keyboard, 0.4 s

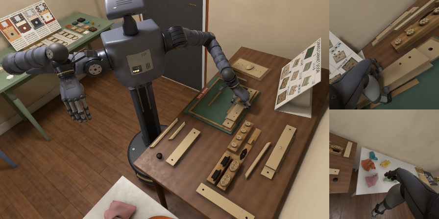R -377 600 609, 0 100 0, 37 0 -93, 96, tips 15 -12 123, 21 106 124, 4 106 125, -13 107 122, -28 104 102. L 343 1027 945, 1 100 -1, -79 2 61, 28, tips 16 -18 108, 17 -77 107, 6 -45 63, -10 -43 56, -22 -42 50. Base. Camera 1052, -8 72 68, 99 11 0

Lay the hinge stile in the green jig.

L> f7 x15
